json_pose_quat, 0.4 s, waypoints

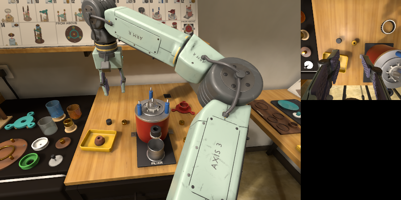R 716 123 200, 10 1 -99, 8 -100 0, 48. Base. Head -1 35. Camera 244 -1 476, 82 -1 -57, -2 -100 0
{"arm": {"position": [0.716, 0.123, 0.200], "rotation": [0.001, -0.998, -0.041, -0.050], "gripper": 0.048}, "base": [0.000, 0.000, 0.000], "head": [-0.018, 0.612]}

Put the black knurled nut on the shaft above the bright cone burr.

{"arm": {"position": [0.734, 0.173, 0.117], "rotation": [0.000, -0.999, -0.036, -0.020]}, "head": [-0.020, 0.611]}
